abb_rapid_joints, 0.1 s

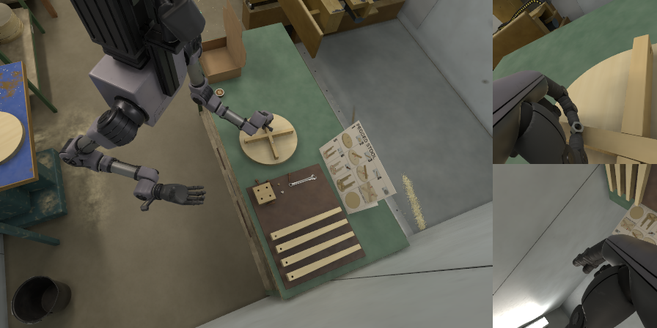R joints -50 15 135 0 25 -172, 310 -285 1374, 53 17 83, 81 18 -56, 96, tips 15 -12 123, 26 105 124, 5 106 125, -16 106 122, -40 102 103. L joints 0 2 70 -37 -70 95, 392 390 926, -1 -1 -100, -13 -99 1, 1, tips 16 -34 109, 22 -55 108, 5 -45 62, -12 -43 56, -28 -40 50. Torso joints 738. Base. Camera 591 -510 2409, -12 38 -92, 91 42 5
T_ROB_R: MoveAbsJ [-49.9,15.3,134.7,0.1,25.4,-172.3], vmax, fine, tool0;
T_ROB_R: g_MoveTo 96.0;
T_ROB_R: Set_thumb [15.1,-12.1,123.1];
T_ROB_R: Set_index [25.9,105.4,124.4];
T_ROB_R: Set_middle [5.0,106.3,125.3];
T_ROB_R: Set_ring [-16.1,106.2,121.7];
T_ROB_R: Set_little [-39.7,102.0,103.2];
T_ROB_L: MoveAbsJ [0.3,2.2,70.1,-36.8,-69.9,95.4], vmax, fine, tool0;
T_ROB_L: g_MoveTo 0.9;
T_ROB_L: Set_thumb [16.2,-34.0,108.8];
T_ROB_L: Set_index [21.7,-55.3,107.7];
T_ROB_L: Set_middle [5.0,-44.6,62.4];
T_ROB_L: Set_ring [-11.8,-42.7,55.8];
T_ROB_L: Set_little [-27.7,-40.1,50.5];
Set_torso [738.4];
Set_base [0.0,0.0,0.0];

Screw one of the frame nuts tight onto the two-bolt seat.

T_ROB_R: MoveAbsJ [-49.8,15.1,134.6,-0.3,25.4,-172.0], vmax, fine, tool0;
T_ROB_R: Set_thumb [15.0,-12.0,123.1];
T_ROB_R: Set_ring [-16.1,106.2,121.8];
T_ROB_L: MoveAbsJ [-7.3,5.8,77.7,-31.0,-52.4,71.4], vmax, fine, tool0;
T_ROB_L: g_MoveTo 0.5;
T_ROB_L: Set_thumb [18.1,-42.8,105.5];
T_ROB_L: Set_index [20.7,-48.5,104.3];
T_ROB_L: Set_ring [-11.6,-42.7,55.7];
T_ROB_L: Set_little [-27.3,-39.3,51.0];
